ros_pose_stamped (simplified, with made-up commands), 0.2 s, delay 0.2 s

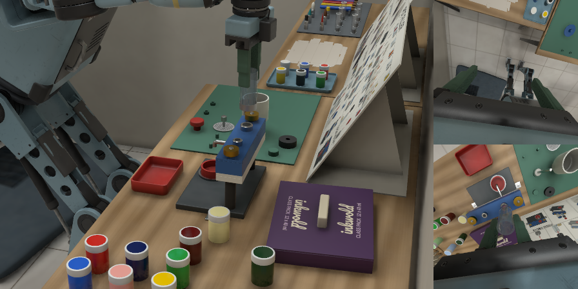R 581 -437 223, 0 0 -100, 19 98 0, 31. L 353 238 356, 0 0 -100, 0 -100 0, 110. Camera 849 -1649 703, -23 86 -45, 96 26 1
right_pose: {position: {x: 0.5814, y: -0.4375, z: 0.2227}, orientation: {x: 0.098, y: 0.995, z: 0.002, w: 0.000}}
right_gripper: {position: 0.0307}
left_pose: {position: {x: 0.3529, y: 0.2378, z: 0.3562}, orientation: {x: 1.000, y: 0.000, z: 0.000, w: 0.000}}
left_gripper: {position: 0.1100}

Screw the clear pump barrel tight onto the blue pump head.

right_pose: {position: {x: 0.5796, y: -0.4411, z: 0.2003}, orientation: {x: 0.054, y: 0.999, z: 0.001, w: 0.000}}
right_gripper: {position: 0.0210}
left_pose: {position: {x: 0.3530, y: 0.2378, z: 0.3567}, orientation: {x: 1.000, y: 0.001, z: 0.000, w: 0.000}}
